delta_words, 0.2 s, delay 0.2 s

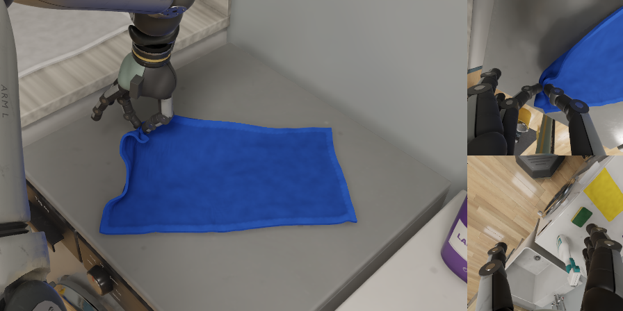R 294 473 24, 0 100 0, 2 0 100, 126, tips 0 -75 145, 23 74 147, 0 74 147, -23 74 147. L -121 695 775, -14 99 6, 92 15 -35, 1, tips 0 7 146, 23 -77 145, 0 -12 148, -23 -77 145. Camera 1656, 3 70 71, 100 -5 0

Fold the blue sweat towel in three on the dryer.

R right 0 tipaway 0 L left 49 down 49 away 45 tipaway 1 cw 6 tipleft 2 close 1t500481490i500500499m500529485r500499500
